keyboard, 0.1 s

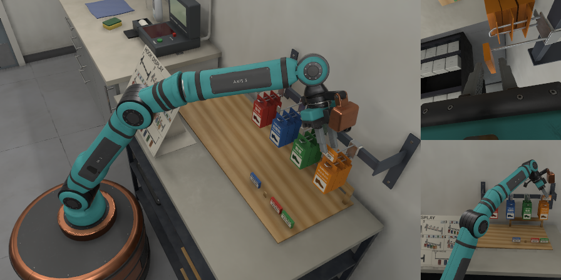R 356 694 717, 29 82 -49, 88 -2 48, 28. Base. Camera 1031, 2 69 73, 100 -3 0

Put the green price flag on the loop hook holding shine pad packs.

> a12 r4 w12 i3 l1
